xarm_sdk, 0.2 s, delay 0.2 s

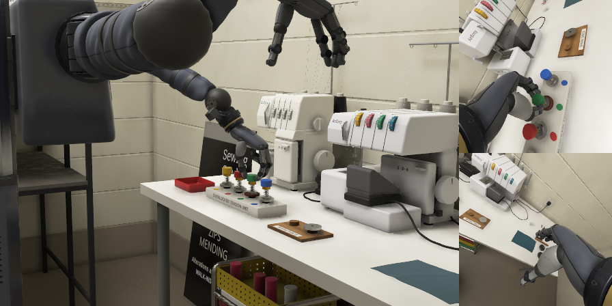R 380 -362 1139, 0 0 -100, 100 0 0, 96, tips 15 -12 123, 21 106 124, 4 106 125, -13 107 122, -28 104 102. L 565 180 832, 0 0 -100, -73 69 1, 21, tips 15 -29 124, 23 -65 125, 6 -65 125, -10 -43 56, -22 -42 51. Base. Camera -169 -1252 1134, 42 90 -15, 91 -42 1
right.set_servo_cartesian([380.2, -361.9, 1138.7, -180.0, 0.1, 90.0])
right.set_gripper_position(850)
right.move_thumb(14.9, -12.0, 123.1)
right.move_index(21.1, 105.7, 124.2)
right.move_middle(3.9, 106.3, 125.3)
right.move_ring(-12.5, 106.7, 121.6)
right.move_little(-28.1, 104.4, 102.2)
left.set_servo_cartesian([564.7, 180.4, 831.7, 179.7, 0.0, -133.3])
left.set_gripper_position(188)
left.move_thumb(15.1, -28.7, 123.9)
left.move_index(23.3, -65.3, 124.7)
left.move_middle(6.3, -64.6, 124.8)
left.move_ring(-10.5, -42.5, 55.7)
left.move_little(-22.1, -41.9, 50.8)
base.move(0.0, 0.0, 0.0)

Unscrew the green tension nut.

right.set_servo_cartesian([380.2, -362.4, 1138.0, -180.0, 0.0, 89.9])
left.set_servo_cartesian([565.6, 179.4, 832.4, 179.9, -0.1, -107.1])
left.set_gripper_position(55)
left.move_thumb(16.7, -45.7, 118.9)
left.move_index(22.3, -56.7, 122.7)
left.move_middle(5.5, -56.7, 121.9)
left.move_ring(-10.2, -42.2, 56.0)
left.move_little(-21.4, -41.1, 51.4)
base.move(0.1, 0.0, 0.0)
